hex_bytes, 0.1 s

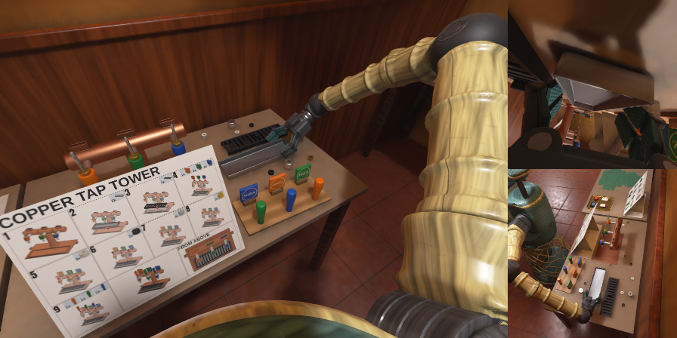R 92 570 722, -71 58 -41, 50 0 -86, 89. Base. Camera 1322, 0 69 72, 100 0 0

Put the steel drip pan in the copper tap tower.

7D88017E8800800800528800800800
